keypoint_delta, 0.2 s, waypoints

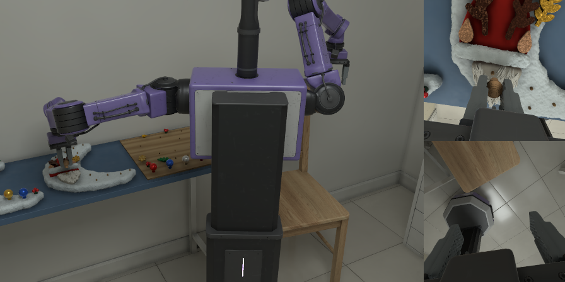R 464 583 1698, 0 100 0, 100 0 -2, 94. L -536 833 1483, 1 100 0, 89 -1 45, 21. Base. Camera 927, 0 45 89, 100 -1 0

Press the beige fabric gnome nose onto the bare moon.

R501500500 L498502499480499491517499509
